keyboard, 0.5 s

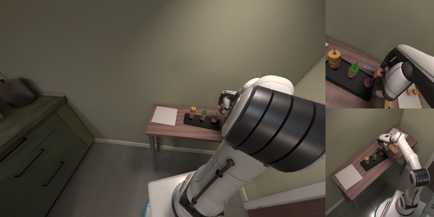R 395 521 544, -9 100 2, 23 0 97, 12, tips 24 44 154, 25 90 156, 9 64 89, -14 61 79, -31 59 72. Base. Camera 683, 0 68 73, 100 0 0

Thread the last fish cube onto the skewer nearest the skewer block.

> f66 x12
